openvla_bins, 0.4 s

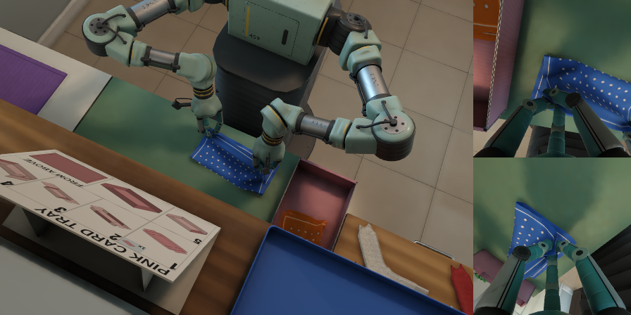R -85 -80 1288, 8 73 68, 51 -62 60, 0, tips 0 -8 148, 4 5 148, -5 3 148. L 79 40 1217, -12 62 78, -93 21 -31, 14, tips 0 -10 141, -19 -7 136, -6 14 142. Base. Camera 1191, 3 -39 -92

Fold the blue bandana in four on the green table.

125 132 128 130 128 128 75 128 128 128 128 128 128 128 128 128 120 141 132 136 133 126 69 128 128 128 128 128 128 128 128 128 128 128 128
